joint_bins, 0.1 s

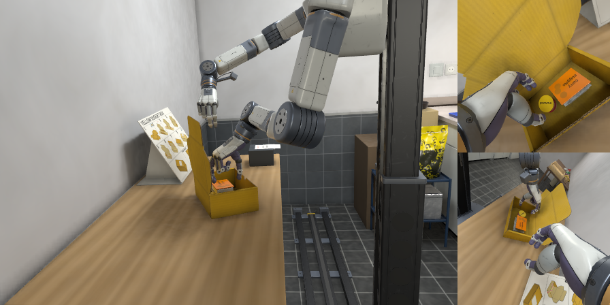R joints 70 51 -95 79 -59 60 92, 516 -244 1037, 0 0 -100, -17 99 0, 34, tips 15 23 124, 24 72 125, 6 71 125, -10 40 66, -21 39 59. L joints 14 14 -64 97 -18 -86 85, 410 25 903, 0 -1 -100, -94 -34 0, 66, tips 15 -6 124, 24 -87 125, 6 -87 125, -10 -41 66, -21 -39 60. Torso joints 937. Base. Camera 109 1154 1275, 24 -94 -24, -97 -23 -7

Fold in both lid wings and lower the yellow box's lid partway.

126 127 130 128 128 126 121 100 128 126 128 128 130 128 128 130 128 128 128 128 128 128 128 129 134 122 133 125 130 121 180 128 129 128 128 128 128 128 128 128 128 128 128 128 128 128 128 128 128 128
